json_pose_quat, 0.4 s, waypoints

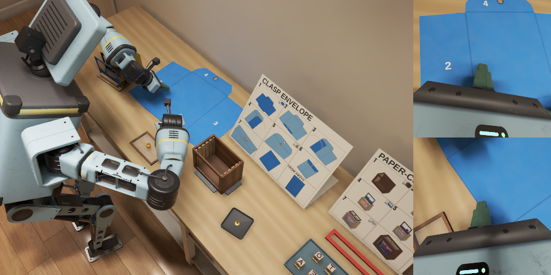R 483 -131 17, 18 60 -78, 98 -18 8, 0. L 569 41 36, 64 -4 -77, -8 -100 -1, 0. Base. Camera 116 -1036 1234, 31 50 -81, 85 -53 -1
{"right": {"position": [0.483, -0.131, 0.017], "rotation": [0.181, -0.718, -0.613, -0.277], "gripper": 0.000}, "left": {"position": [0.569, 0.041, 0.036], "rotation": [0.006, 0.940, -0.039, 0.338], "gripper": 0.000}, "base": [0.000, 0.000, 0.000]}

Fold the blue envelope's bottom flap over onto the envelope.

{"right": {"position": [0.482, -0.134, 0.003], "rotation": [0.178, -0.722, -0.614, -0.263]}, "left": {"position": [0.640, 0.087, 0.049], "rotation": [-0.009, 0.956, -0.004, 0.292]}}
